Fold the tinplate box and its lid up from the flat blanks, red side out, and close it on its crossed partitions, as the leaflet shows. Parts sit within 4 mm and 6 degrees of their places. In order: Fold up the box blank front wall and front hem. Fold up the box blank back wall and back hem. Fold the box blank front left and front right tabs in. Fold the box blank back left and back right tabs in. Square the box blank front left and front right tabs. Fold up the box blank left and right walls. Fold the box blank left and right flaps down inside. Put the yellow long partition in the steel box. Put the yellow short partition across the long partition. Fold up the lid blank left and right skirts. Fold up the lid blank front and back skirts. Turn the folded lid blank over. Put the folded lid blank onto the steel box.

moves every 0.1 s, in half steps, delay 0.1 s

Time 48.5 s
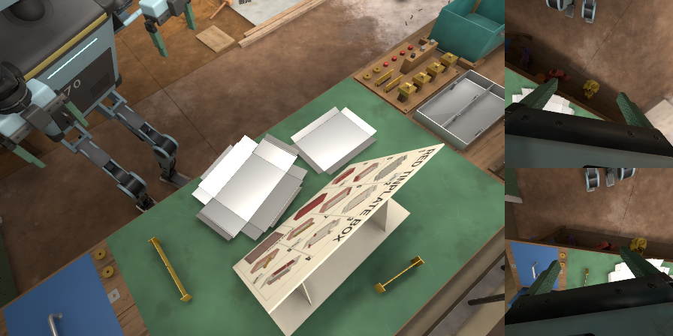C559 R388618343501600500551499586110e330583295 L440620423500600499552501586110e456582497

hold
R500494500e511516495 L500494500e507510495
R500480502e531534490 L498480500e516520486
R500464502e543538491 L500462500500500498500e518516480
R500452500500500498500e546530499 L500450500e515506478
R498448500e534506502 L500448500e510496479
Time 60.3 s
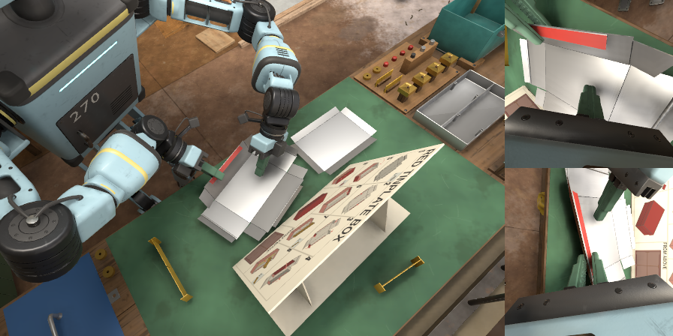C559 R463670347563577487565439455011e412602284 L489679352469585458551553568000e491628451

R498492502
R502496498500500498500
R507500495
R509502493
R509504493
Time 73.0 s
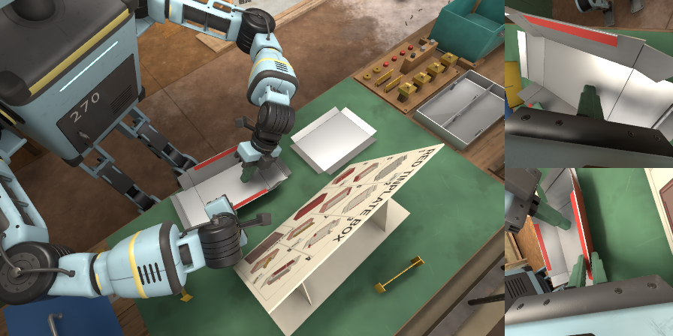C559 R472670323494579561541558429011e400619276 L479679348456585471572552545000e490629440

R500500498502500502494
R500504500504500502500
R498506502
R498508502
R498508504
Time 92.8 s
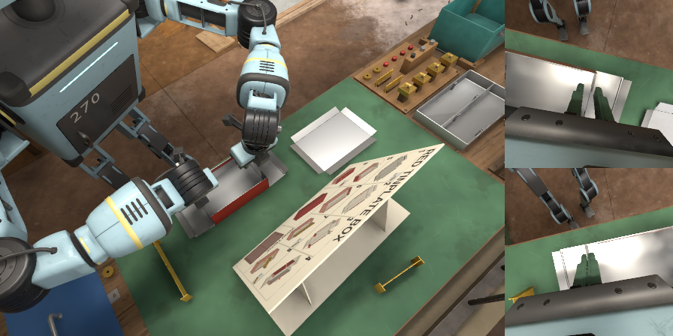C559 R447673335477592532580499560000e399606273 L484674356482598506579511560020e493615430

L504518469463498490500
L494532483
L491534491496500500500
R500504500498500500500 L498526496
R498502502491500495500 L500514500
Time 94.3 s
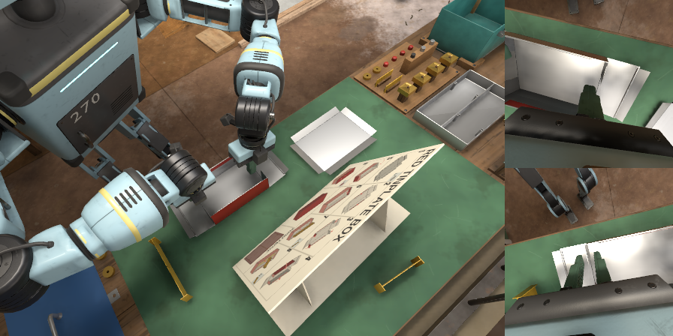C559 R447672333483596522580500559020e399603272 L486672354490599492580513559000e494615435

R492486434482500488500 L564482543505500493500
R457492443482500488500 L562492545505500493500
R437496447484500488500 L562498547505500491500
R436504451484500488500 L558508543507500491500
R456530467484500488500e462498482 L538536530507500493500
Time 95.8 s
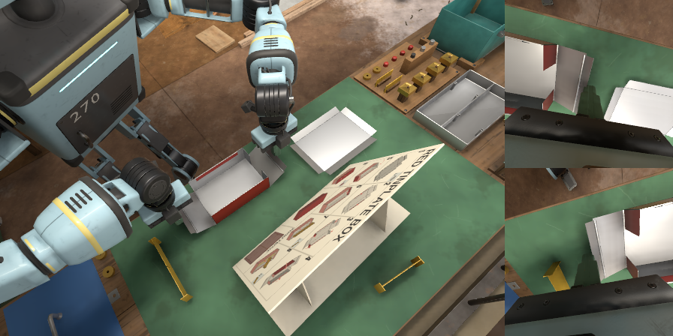C559 R438672318499600499581502559000e387598265 L501672365501600501580499559000e496612441

R533470524 L467474476
R536480528 L465482474
R538490528 L462490472
R536502528 L462502472
R533510524 L467510476
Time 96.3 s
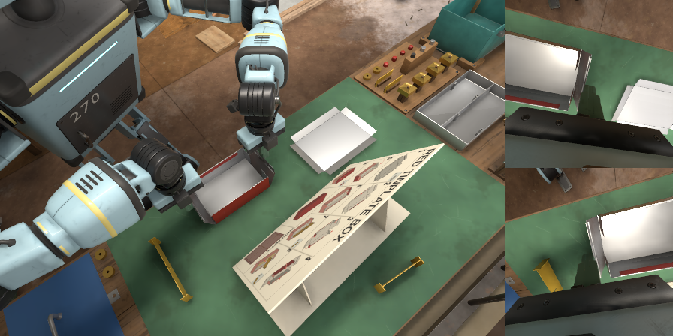C559 R446666324500600499581501559000e395595269 L493665359500600500581500559000e495610436

R524510517 L474512481
R513512510 L484512488
R507514505 L489514493
R502514502 L493514495
R493514495e493500495 L502514502
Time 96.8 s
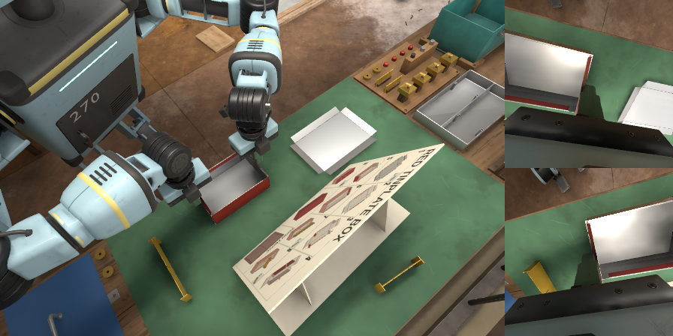C559 R450666327500600499581501559000e399596272 L490666356501600500580499560000e495610433

R482512488 L513512510
R480500484 L520502516e504492516
R484478488500500500523 L520490516502500500523
R493470493 L509478507
R498470498 L500472500
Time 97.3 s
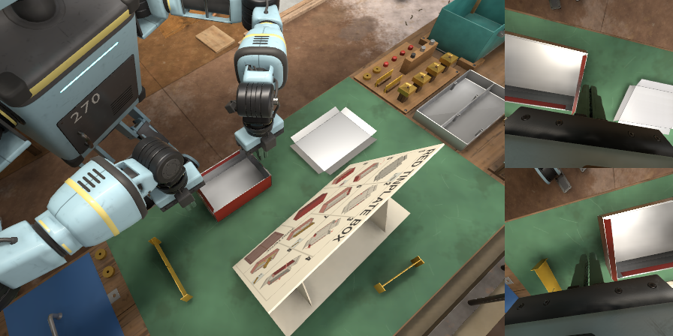C559 R446664324500600500581500559019e395594269 L493664359500600500581500559016e495608436

R502482500 L498480498
hold
R500500502
hold
R500500500
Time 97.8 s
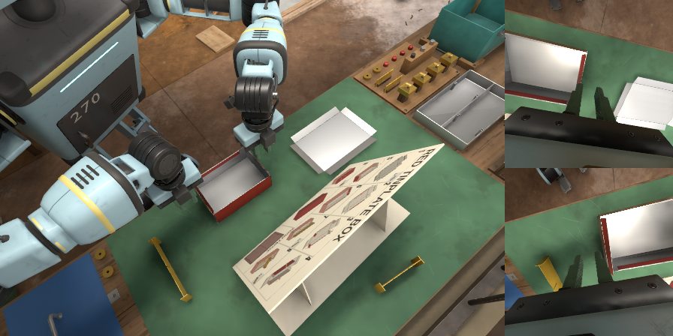C559 R446661324500600500581500559023e395592269 L493661359500600500581500559023e496607436

hold
hold
R505516505 L504508502
R510528513 L506512503
R512530513 L504510503
R509522507 L500504500
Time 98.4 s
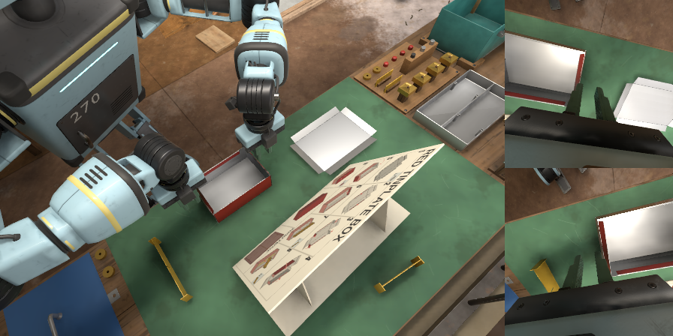C559 R448666326500600500581500559023e398595271 L494663359500600500581500559023e496608436

L489502493
L480502486
R502500500 L478502483
L476502483
R502498502 L480500486
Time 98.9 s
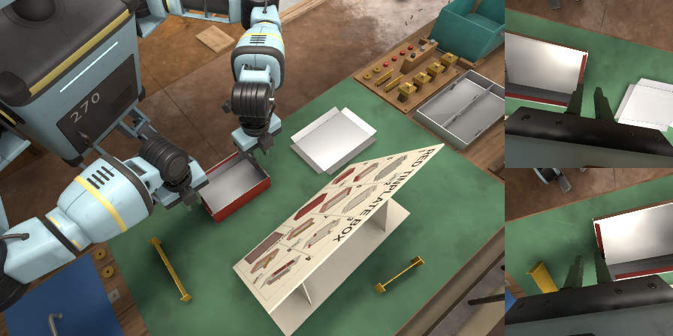C559 R448667326499600499581501559021e398596271 L491663357501600501580498560020e495608434

R500494500 L489496491
R506482503 L509492507
R513472509 L527492521
R509478509 L524506519
L509522507
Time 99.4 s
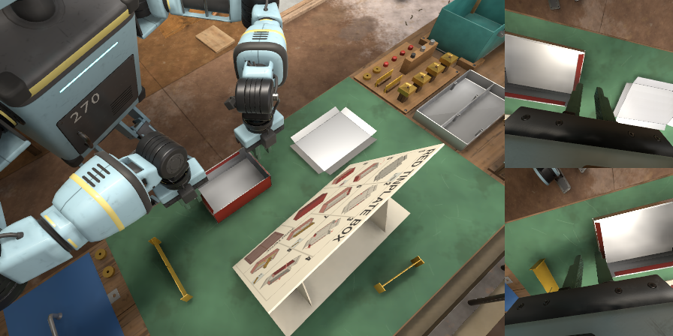C559 R449663327500600499581501559023e398594271 L494663360500600500581500559023e496608437

L498526498
R502500500 L493520495
R511502507 L496512497
R520502516
R522504517
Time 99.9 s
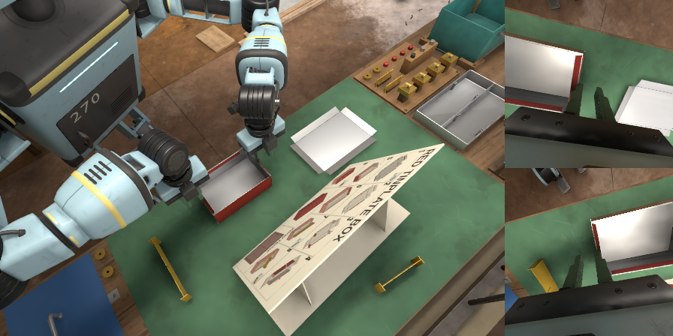C559 R450663328499600499581501559021e400594273 L494667359501600500581499559021e495611436

R522504517
R518502514 L498498498
R511498509 L498494500
L496476497e502482502
L493460495
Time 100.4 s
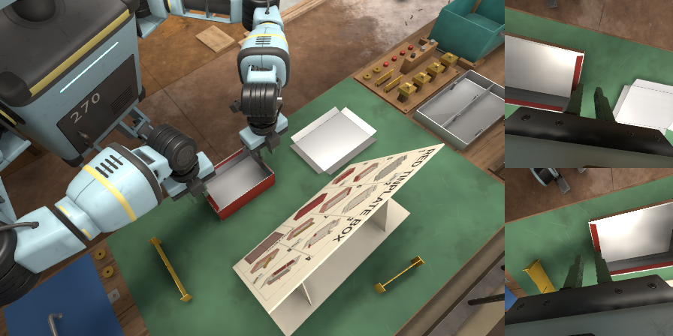C559 R452663329499600499581502559021e402594275 L496665361501600501580498559021e496609437

L491468493
hold
R507498505
hold
L491502495
L491510495
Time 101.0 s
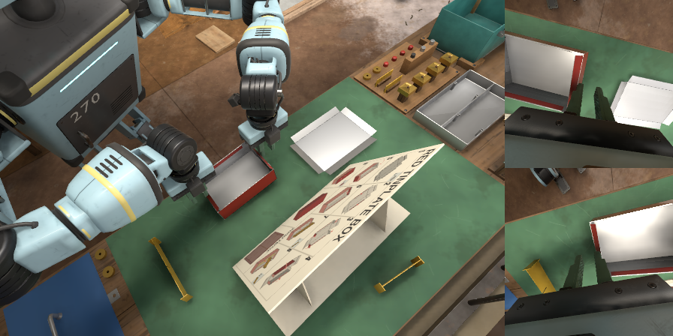C559 R452663329499600499581502559021e402594275 L496661361501600501580498559021e496607437

R504500503 L491522495
L491526493
R504502503 L489524493
R507504505 L489516491
R507504507 L487508490
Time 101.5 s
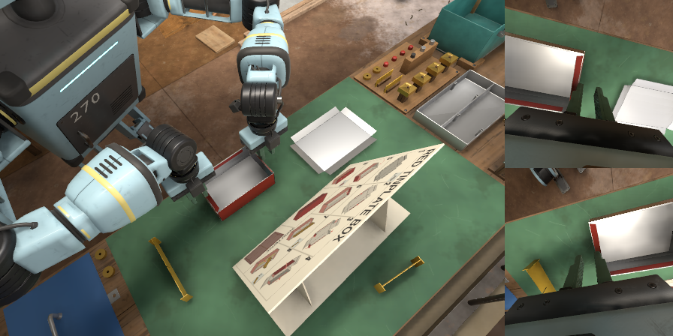C559 R452663329499600499581502559021e402594274 L495667360501600501580498560021e495610437

R509504509 L487506490
R511506509
R511508509
R509510509
R507512507e502500502
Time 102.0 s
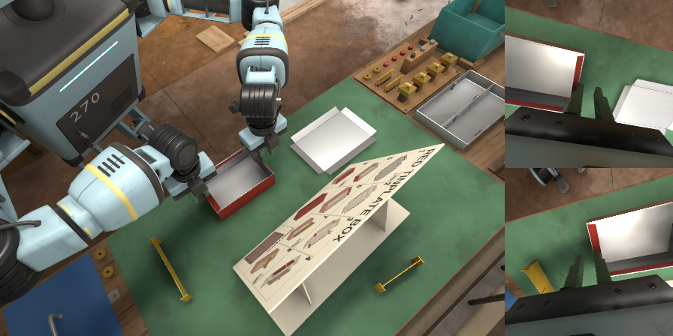C559 R453664330499600498581502559021e403595275 L495667360502600501580498560020e495610437

R505516505
R502518504
R500522502
R498526500
R498530500 L489506491
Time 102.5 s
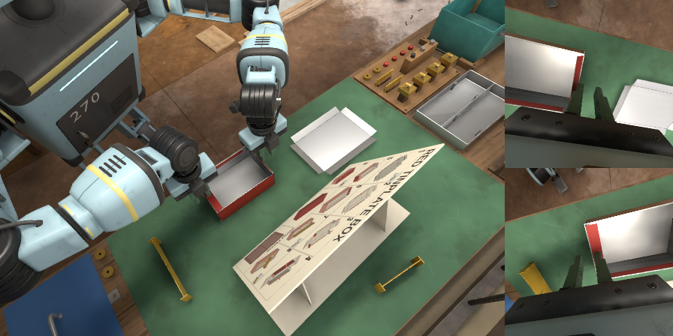C559 R454665330501600499581500559022e403595275 L495667360502600501580498560020e495610437

R496536498 L496504497
R494540497 L502504500
R494540497 L502504502
hold
hold
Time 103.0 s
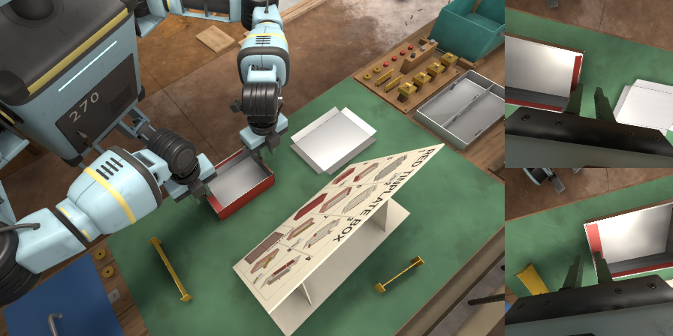C559 R454666330503600501581497559022e402596274 L495667361501600500581499559022e495610437

hold
L502490498500500502500
R494540497 L504482500
L502478496
L497484492500498500500
L488492485
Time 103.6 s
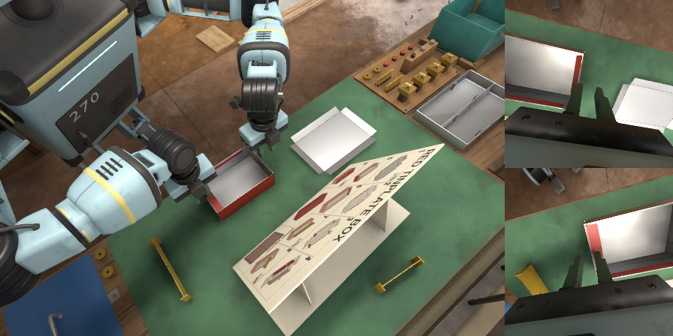C559 R454666330503600501581497559022e402596274 L495663360500600500580500560023e496609437

L482500484
L480504482
L475504479
L475504479
L478506481
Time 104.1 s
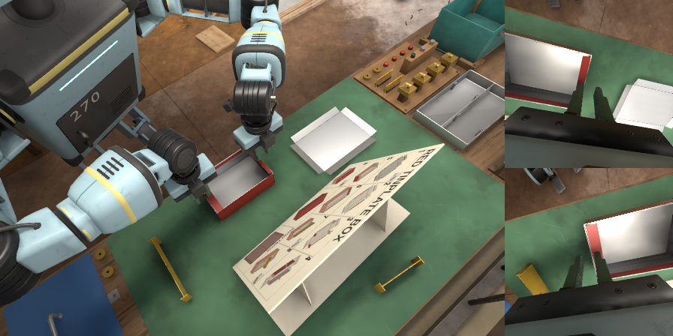C559 R454666330502600500581498559022e402596274 L492663358502600501579498561022e495609434

hold
R494536497 L502502496
R494514497 L508496501
R494492497 L508490503
R496486497
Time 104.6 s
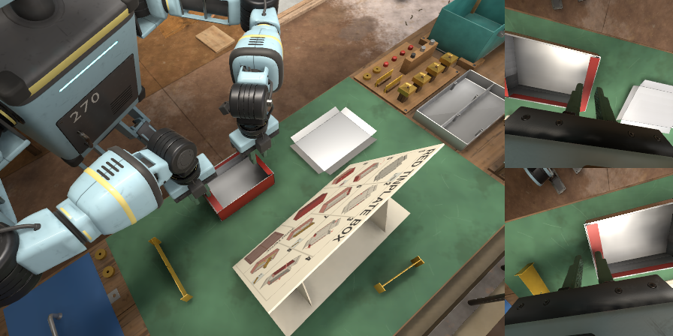C559 R453666330501600500581499559023e402596274 L490663356500600500580500560023e495609433

L500496502
hold
hold
R500502500
hold
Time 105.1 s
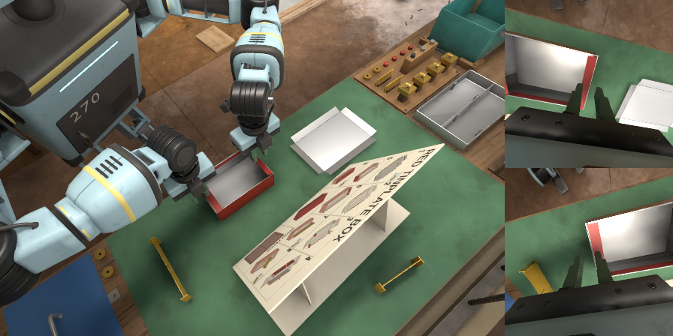C559 R453664330500600500581500559023e402594274 L491662357500600500580500560023e495608434

L500500498
hold
hold
L500502500
Le502492500
hold
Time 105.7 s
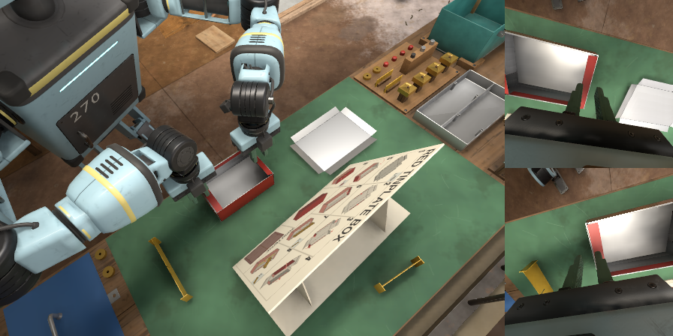C559 R453664330500600500581500559023e402595274 L490662356500600500580500560023e495608433

R504500502 L502502502
R515500506500498500500 L504502502
R517504506 L502506502
R508508503 L500512500
R502512502 L498518498
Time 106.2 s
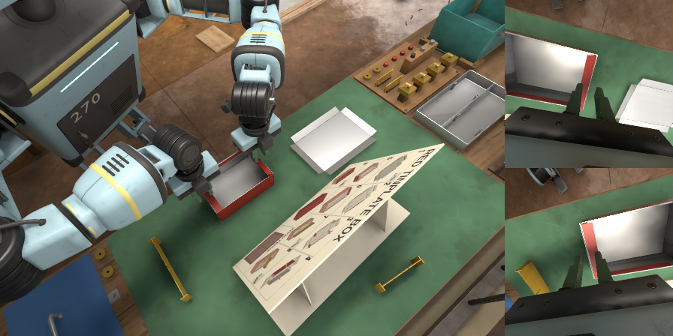C559 R455664331500600500580500560023e404595276 L491663357500600500580500560023e495608434

R500514502 L496520498
R500516500 L496528498
R500522498 L498536500
R500530496 L502536502
R498534496 L504536503
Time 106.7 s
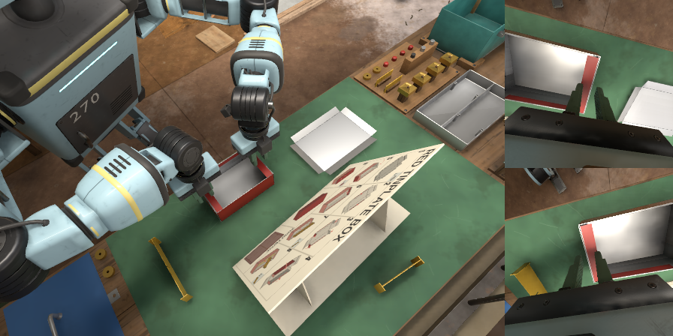C559 R455667331501600500580499560023e404597276 L490667356500600499580501560023e495610433

R498530496 L505532505
hold
R495512495
Re500492500
R498500498
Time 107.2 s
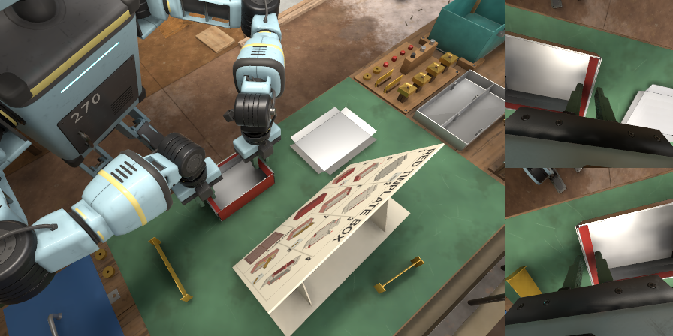C559 R455671331500600500580500560024e404599276 L491671357500600500580500560023e495612434

hold
hold
R500502500500500500477 L500504502500500500477
R500506502 L498506502
R500510502 L500510502
R498514498 L502514504
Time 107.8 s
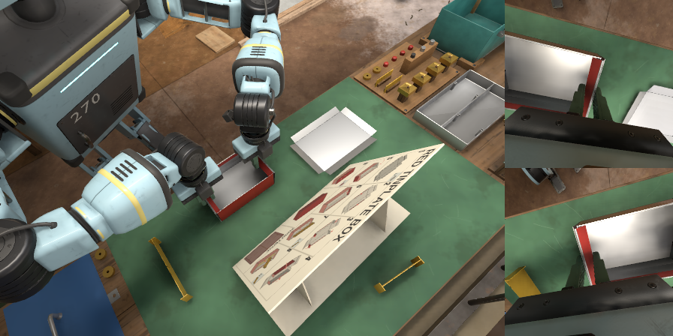C559 R456671331501600500580499560015e404598276 L490671356500600499580501560015e495612434

R500512500500498500500 L500514500
R500516500 L500516500
hold
L500518502
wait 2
R502502500500500500500 L502502500
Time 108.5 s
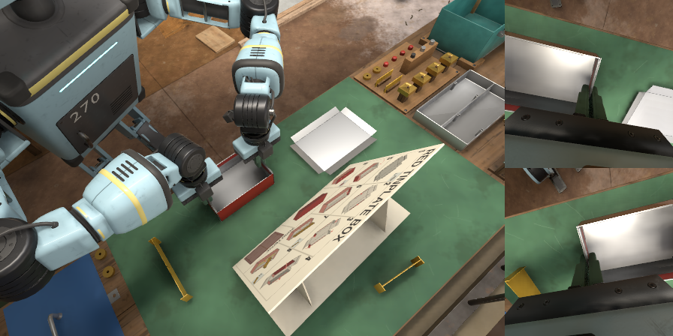C559 R455672331500600500580500560004e405599277 L491672357500600500580500560003e495613434

hold
hold
hold
R500500500500500500500 L500500500
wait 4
R500500500500500500512 L500500500500500500512
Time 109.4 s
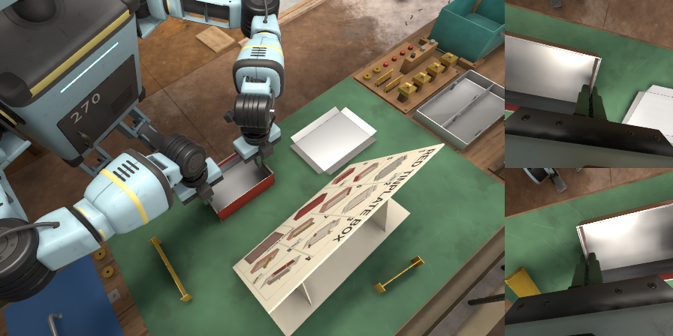C559 R455672331500600499580500560004e405599277 L491672357500600500580500560003e495613434

hold
hold
hold
R500482500 L500482500
R500446500 L498448500
